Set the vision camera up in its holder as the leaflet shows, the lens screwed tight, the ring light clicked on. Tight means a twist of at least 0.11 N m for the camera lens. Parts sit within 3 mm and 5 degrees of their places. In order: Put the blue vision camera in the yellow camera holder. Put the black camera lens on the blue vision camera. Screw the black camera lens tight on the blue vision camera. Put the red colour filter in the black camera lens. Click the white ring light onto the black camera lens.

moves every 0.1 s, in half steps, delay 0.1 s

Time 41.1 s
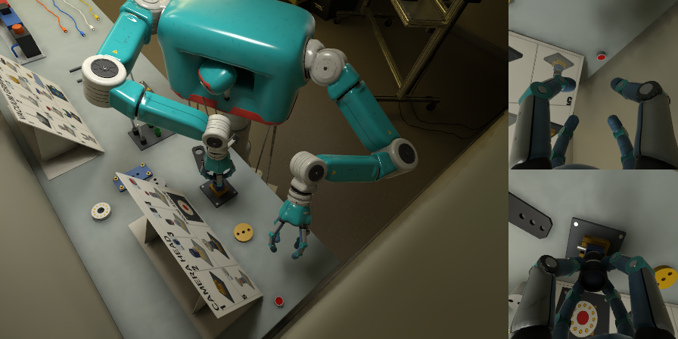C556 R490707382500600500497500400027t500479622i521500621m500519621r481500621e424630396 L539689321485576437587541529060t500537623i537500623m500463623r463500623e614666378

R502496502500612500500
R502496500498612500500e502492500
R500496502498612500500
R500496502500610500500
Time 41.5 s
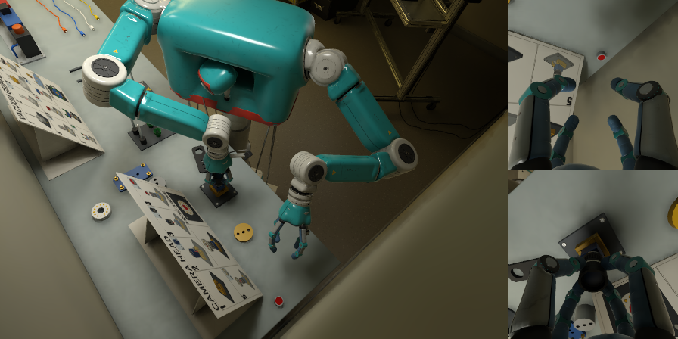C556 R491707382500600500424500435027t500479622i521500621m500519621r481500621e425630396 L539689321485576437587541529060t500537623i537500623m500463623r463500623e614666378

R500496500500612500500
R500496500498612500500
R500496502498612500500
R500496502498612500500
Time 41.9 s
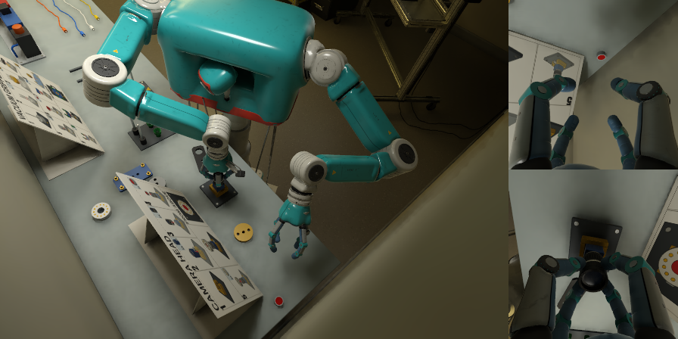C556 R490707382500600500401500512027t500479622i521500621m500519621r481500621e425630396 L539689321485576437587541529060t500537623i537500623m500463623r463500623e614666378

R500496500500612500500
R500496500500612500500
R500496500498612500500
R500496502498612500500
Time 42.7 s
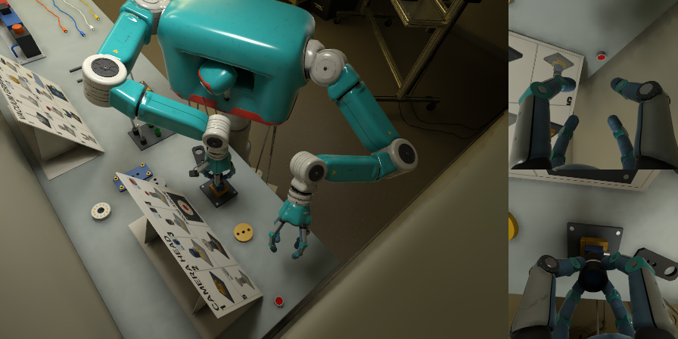C556 R491707382500600500520500598027t500479622i521500621m500519621r481500621e424630396 L539689321485576437587541529060t500537623i537500623m500463623r463500623e614666378

R500496502498612500500
R500496502498612500500
R500496502500612500500e502492500
R500496500500586500500t500507497i489499496m501490496r509499496
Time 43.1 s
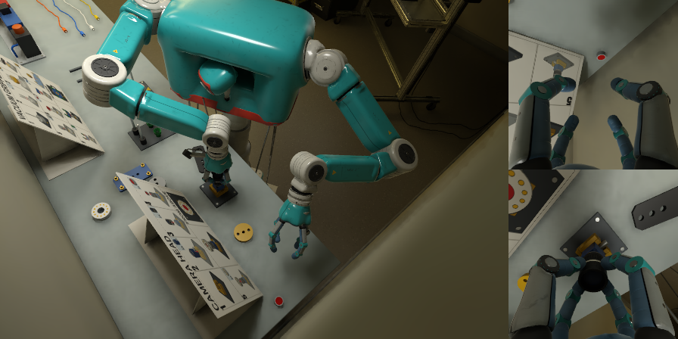C556 R491707382500600500586500551027t500479622i521500621m500519621r481500621e424629396 L539689321485576437587541529060t500537623i537500623m500463623r463500623e614666378

R500498500500544500500t500501500i499500500m500499500r501500500
Rt500499500i501500500m500501500r499500500
Rt500497500i503500500m500502500r498500500
Rt500497500m500502500r497500500
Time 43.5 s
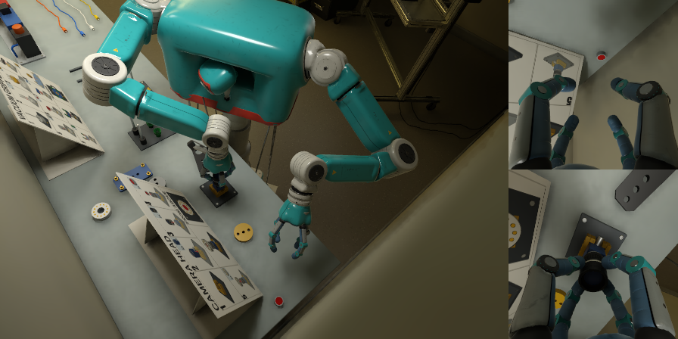C556 R491708382500600500594500533032t500477622i523500622m500522622r478500622e425629396 L539689321485576437587541529060t500537623i537500623m500463623r463500623e614666378

Ri502500500r498500500
R500496502i501500500m500501500
hold
R500496502500478500500
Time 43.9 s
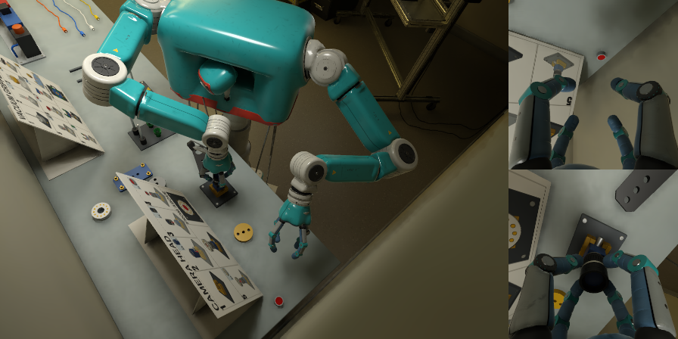C556 R491708382500600500594500533035t500475622i525500622m500523622r477500622e425629396 L539689321485576437587541529060t500537623i537500623m500463623r463500623e614666378

R500496502500436500500t500501500
R500496502500408500500
R500496502500398500500
R500496502500396500500
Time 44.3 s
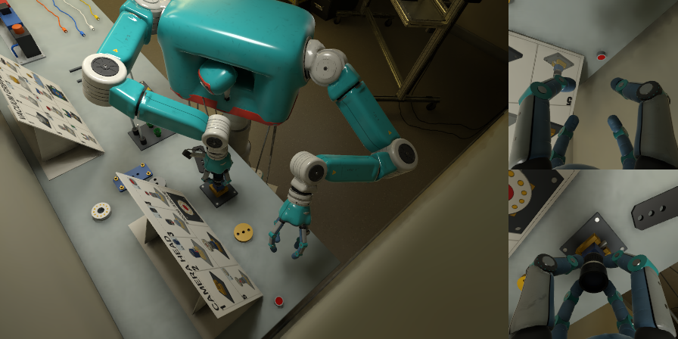C556 R490708382500600500560500580035t500475622i525500622m500523622r477500622e424629396 L539689321485576437587541529060t500537623i537500623m500463623r463500623e614666378

R500496500500396500500
R500496500500398500500t500499500i501500500m500502500r498500500
R502496502500398500500
R502496502498396500500m500502500
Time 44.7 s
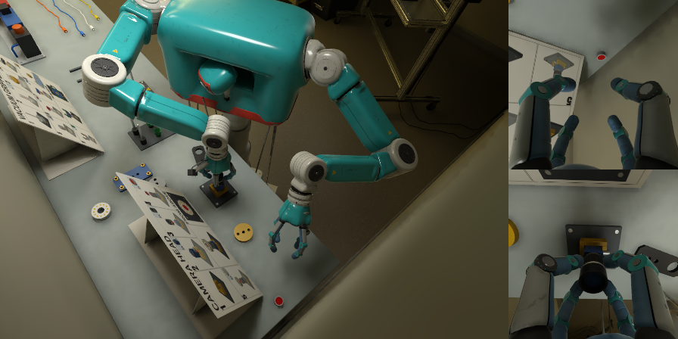C556 R490707382500600501487500599036t500475622i526500622m500525622r475500622e424630396 L539689321485576437587541529060t500537623i537500623m500463623r463500623e614666378

R500496502498398500500t500498501i502500501m500502501r498500501
R500496502500396500500t500498501m500503501r497500501
R500496502500396500500t500498501i502500501
R500496502500396500500t500498500
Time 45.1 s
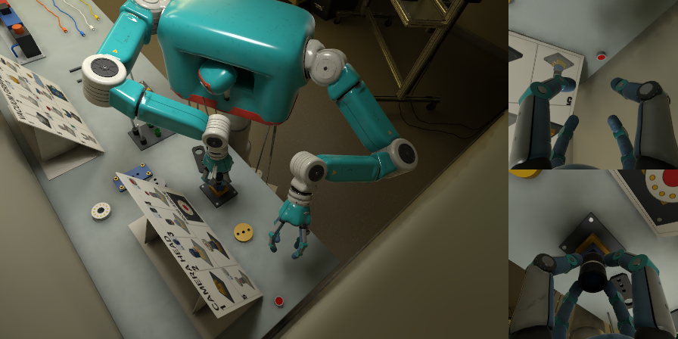C556 R490707382500600500422500563041t500473623i527500623m500527623r473500623e424630396 L539689321485576437587541529060t500537623i537500623m500463623r463500623e614666378

R500496500500398502500
R500496500500398502500t500499500i501500500m500501500
R502496502500396500500
R500496502500396500500
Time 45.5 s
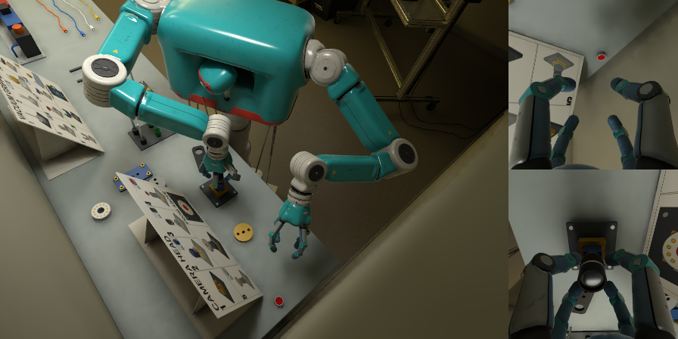C556 R491707382500600500400500491043t500471623i528500623m500528623r472500623e424630396 L539689321485576437587541529060t500537623i537500623m500463623r463500623e614666378

R500498502500396500500
R500498502500398500500
R500496502502398500500
R500496500500396500500
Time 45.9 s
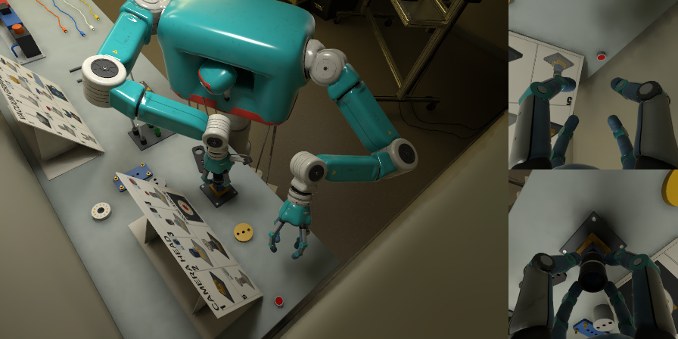C556 R491707382500600500434500424044t500471623i528500623m500528623r472500623e424630396 L539689321485576437587541529060t500537623i537500623m500463623r463500623e614666378

R500496500500398500500
R500496502500398502500
R500496502500396502500
R500496502500396500500
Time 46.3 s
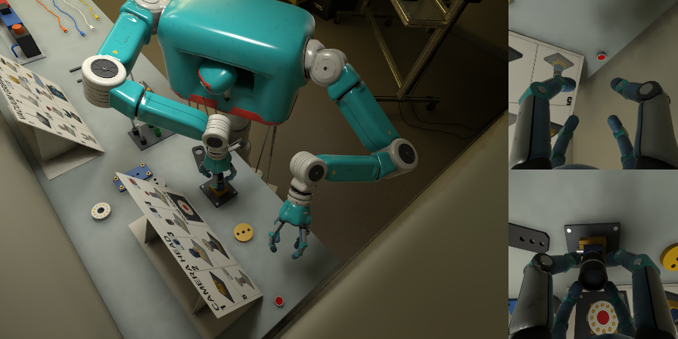C556 R490707382500600500505500400044t500471623i528500623m500528623r472500623e424630396 L539689321485576437587541529060t500537623i537500623m500463623r463500623e614666378

R500496502500396500500
R500496502500420500500t500508500i492500500m500492500r507500500
R502496502500460500500t500502499i497500499m500497499r502500499
Rt500508497i489500496m500488496r511500496
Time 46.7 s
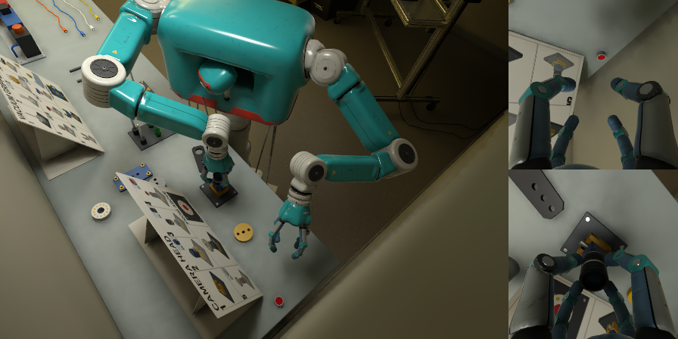C556 R491707382500600500557500418035t500476623i524500623m500524623r476500623e424630396 L539689321485576437587541529060t500537623i537500623m500463623r463500623e614666378

Rt500504500i496500500m500495500r504500500
Rt500502501m500498501r501500501
Rt500501500i496500499m500496499r503500500
Rt500508496i486500493m500486493r513500494
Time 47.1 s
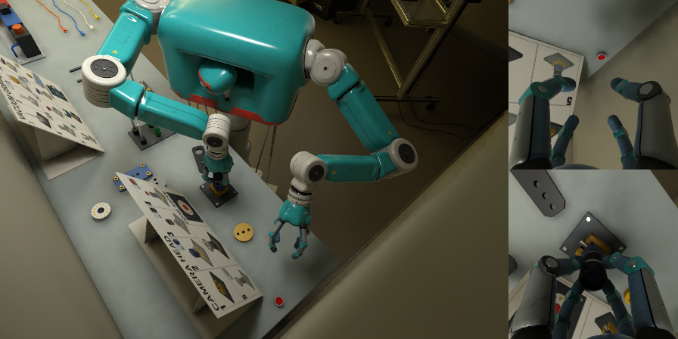C556 R491707382500600500558500418031t500477623i522500623m500522623r478500622e424630396 L539689321485576437587541529060t500537623i537500623m500463623r463500623e614666378

R498498500500524500500t500514492i479500488m500478488r521500488e502492500
R500498500500568500500m500480489r520500489
R500496502500600500500t500512494i481500490
R500496502500612500500
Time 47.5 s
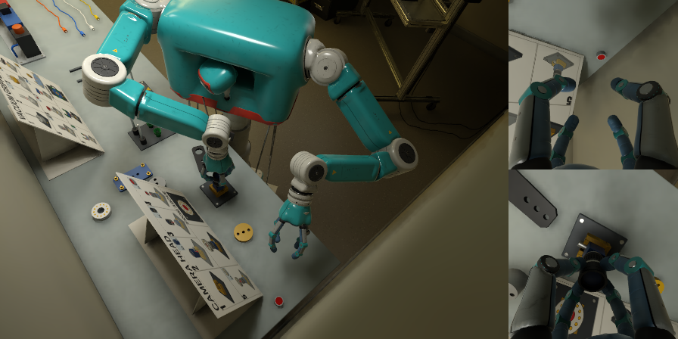C556 R491707382500600500518500402027t500479621i520500621m500520621r480500621e424629396 L539689321485576437587541529060t500537623i537500623m500463623r463500623e614666378

R500496502500612500500
R500496502500612500500m500481490
R500496502498612500500
R500496502498612500500
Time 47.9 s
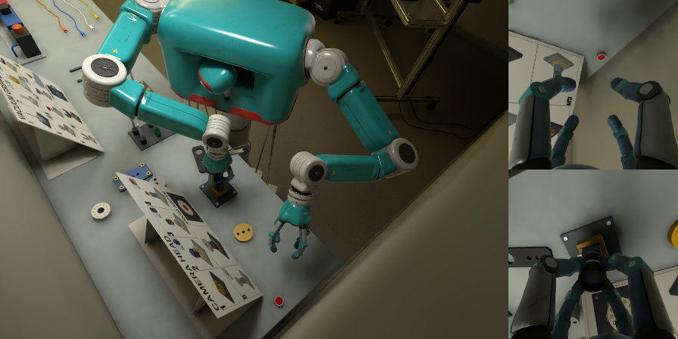C556 R490707382500600500439500420027t500479621i520500621m500520621r480500621e424630396 L539689321485576437587541529060t500537623i537500623m500463623r463500623e614666378

R500496500500612500500
R502496500500610500500
R502496502498610500500
R500496502498612500500
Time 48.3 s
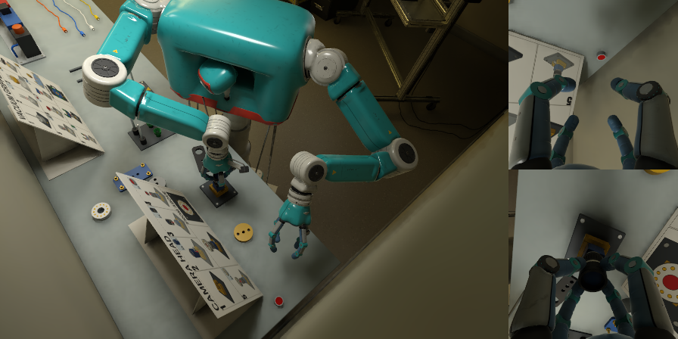C556 R491707382500600500400500490027t500479621i520500621m500520621r480500621e425630396 L539689321485576437587541529060t500537623i537500623m500463623r463500623e614666378

R500496502500612500500
R500496500500612500500
R500496500498612500500
R500496502498612500500
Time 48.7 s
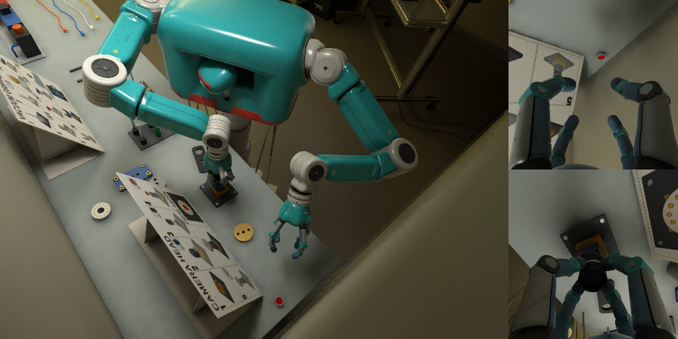C556 R491707382500600500426500567027t500479621i520500621m500520621r480500621e424630396 L539689321485576437587541529060t500537623i537500623m500463623r463500623e614666378

R500498502498612500500e500496500
R500498500500614500500
R500496500500612500500
R500496500498610500500
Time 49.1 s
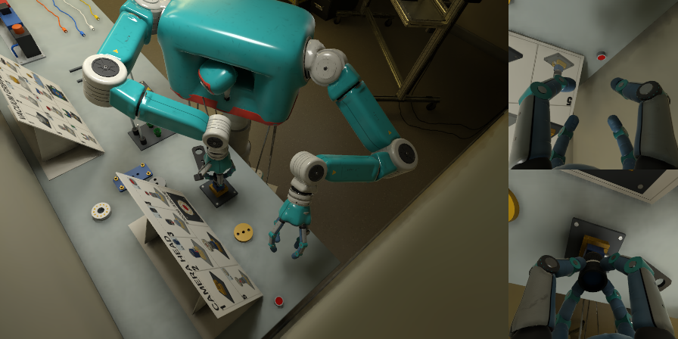C556 R491707382500600500500500600027t500479621i520500621m500520621r480500621e424630396 L539689321485576437587541529060t500537623i537500623m500463623r463500623e614666378

R500498502498610500500
R500498502500612500500
R500498500500614500500
R500496500500612500500
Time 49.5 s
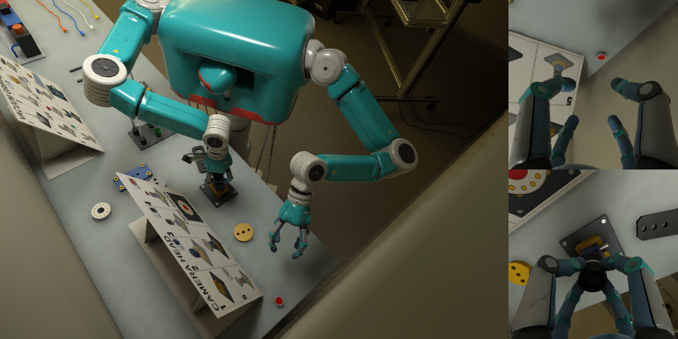C556 R491708382500600500574500567027t500479621i520500621m500520621r480500621e424630396 L539689321485576437587541529060t500537623i537500623m500463623r463500623e614666378

R500496500500586500500t500506498i490500496m500490496r510500496e502492500
R500498502500544500500t500501500i499500500m500499500r501500500
Rt500499500i501500500m500501500r499500500
R500498502t500497500i502500500m500502500r498500500
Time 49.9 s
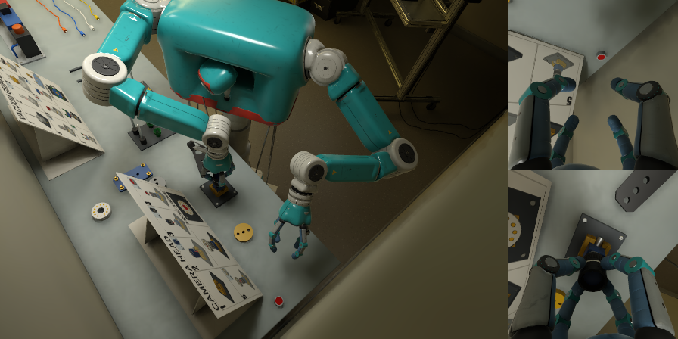C556 R491707382500600500594500533030t500478622i522500622m500521622r478500622e425629396 L539689321485576437587541529060t500537623i537500623m500463623r463500623e614666378

Ri502500500m500502500r497500500
Ri502500500m500502500r498500500
hold
R500496502500476500500
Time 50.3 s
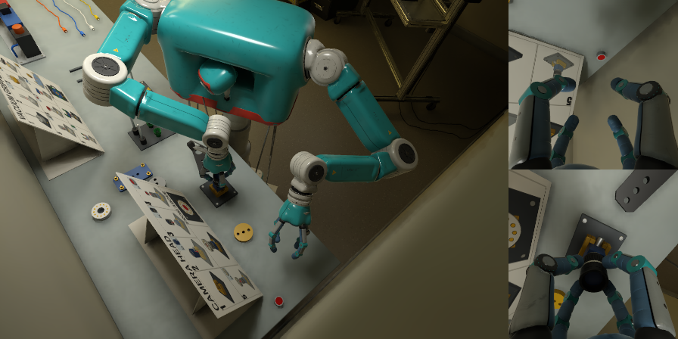C556 R491708382500600500594500534035t500475622i524500622m500523622r476500622e425629396 L539689321485576437587541529060t500537623i537500623m500463623r463500623e614666378

R500496502500432500500t500499500i502500500m500502500r499500500
R500496502500400500500t500498501i503500501m500504501r497500501
R500496502500390500500t500497501i503500501r497500501
R500496500500388500500i503500501m500503501r497500501
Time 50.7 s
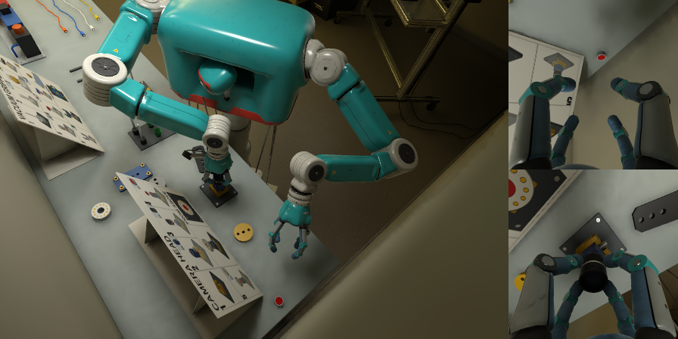C556 R490707382500600500555500583040t500474623i526500623m500526623r474500622e425629396 L539689321485576437587541529060t500537623i537500623m500463623r463500623e614666378

R500496500500390500500
R500498502500390500500t500499500
R502498502500390500500t500499500m500501500
R502496502500388500500r499500500
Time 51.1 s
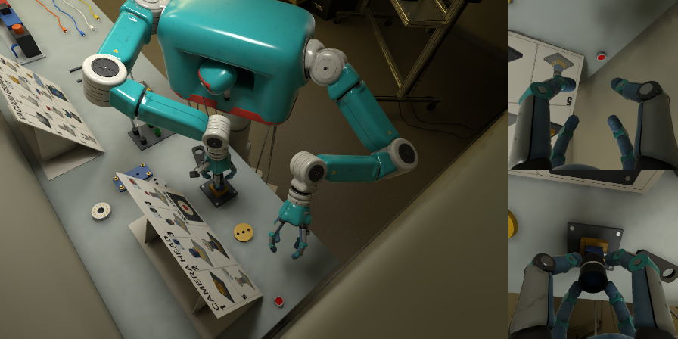C556 R490708382500600500477500597043t500472623i528500623m500528623r472500623e425630396 L539689321485576437587541529060t500537623i537500623m500463623r463500623e614666378

R500496502500388500500
R500496502500388500500
R500496502500388500500
R500496500500390500500
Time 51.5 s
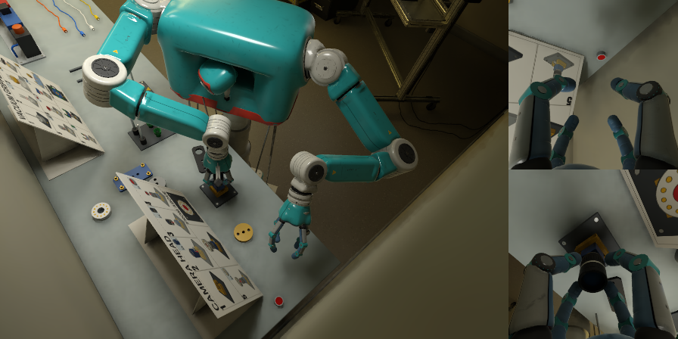C556 R491708382500600500412500548043t500472623i528500623m500528623r471500623e424630396 L539689321485576437587541529060t500537623i537500623m500463623r463500623e614666378

R500496500500390500500
R500496502500388500500
R500496502500388500500
R500496502500388500500
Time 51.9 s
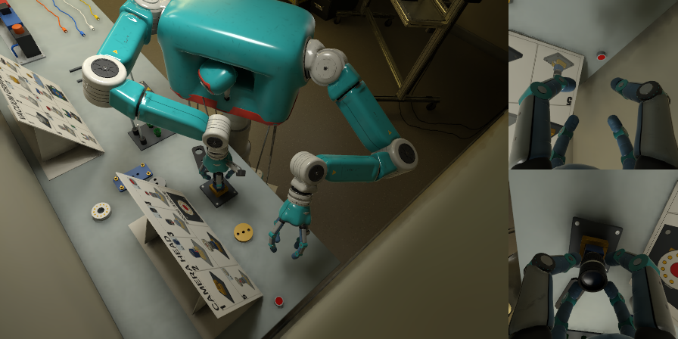C556 R490708382500600500405500467043t500472623i528500623m500528623r471500623e424630396 L539689321485576437587541529060t500537623i537500623m500463623r463500623e614666378

R500496500500390500500
R500498502500388500500
R500498502500390502500
R500496502500388502500
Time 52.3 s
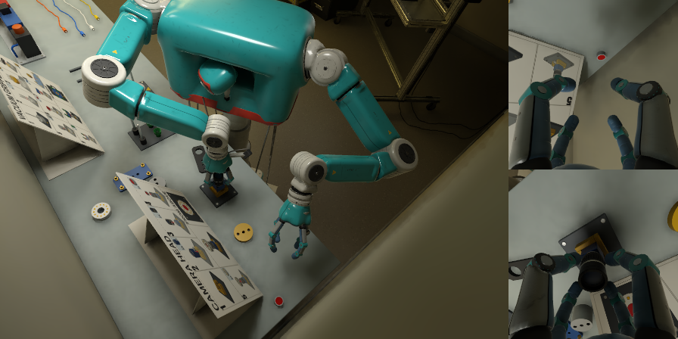C556 R490708382500600500459500409043t500472623i528500623m500528623r471500623e424630396 L539689321485576437587541529060t500537623i537500623m500463623r463500623e614666378

R502496500500388500500
R500496500502388500500
R500496502500388500500
R500496502500414500500t500508500i492500500m500492500r508500500
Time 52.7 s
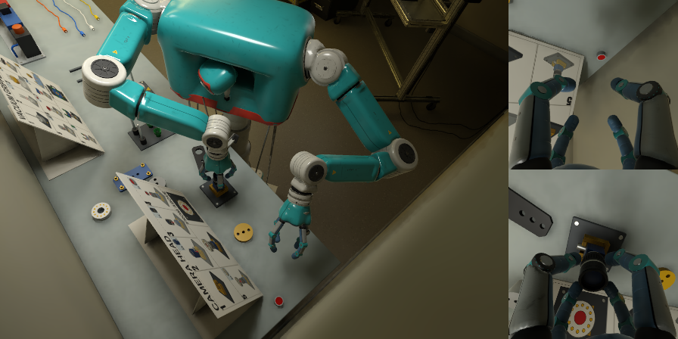C556 R490707382500600500541500409043t500472623i528500623m500528623r471500623e424630396 L539689321485576437587541529060t500537623i537500623m500463623r463500623e614666378

R500498502500458500500t500502500i497500500m500497500r502500500
Rt500507497i489500496m500489496r511500496
Rt500505500i495500500m500495500r505500500
Rt500503501i497500501m500497501r503500501
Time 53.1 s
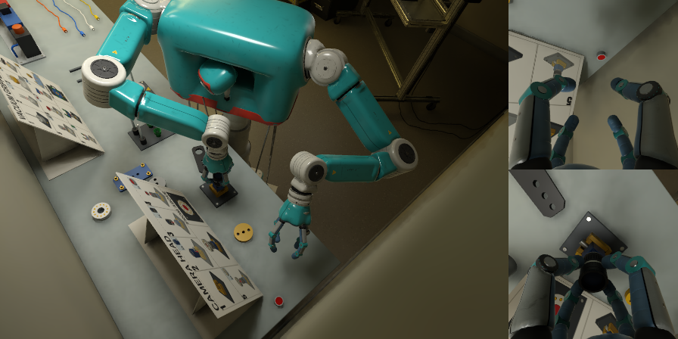C556 R490708382500600500557500418030t500478622i521500622m500521622r478500622e424631396 L539689321485576437587541529060t500537623i537500623m500463623r463500623e614666378

Rt500501500i497500499m500497499r502500499
Rt500507496i487500493m500487493r512500494
R500498500500524502500t500513493i479500488m500479488r520500489
R500496502500568500500t500514493i479500488m500479489r521500489e502490500
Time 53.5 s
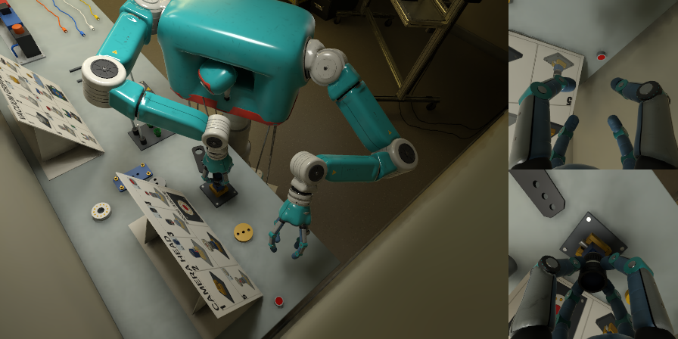C556 R490708382500600500551500414027t500479622i520500622m500520622r479500622e424631396 L539689321485576437587541529060t500537623i537500623m500463623r463500623e614666378

R500494502500600500500t500513493i480500489
R500494502500610500500m500480490r520500490
R502496500498610500500
R502496500498612500500
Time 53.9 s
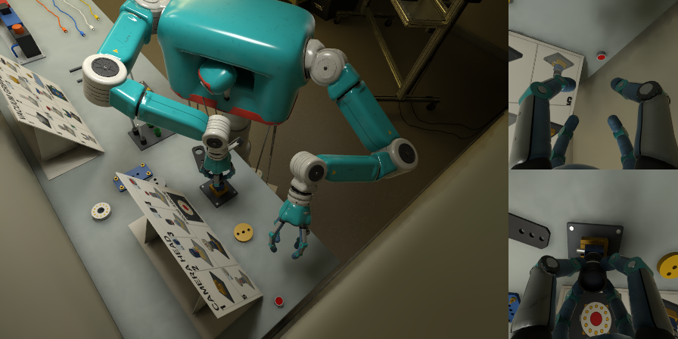C556 R490708382500600500477500403027t500479622i520500622m500520622r480500621e425629396 L539689321485576437587541529060t500537623i537500623m500463623r463500623e614666378

R500496502500612500500
R500496502500612500500
R500496502498612500500
R500496502498612500500
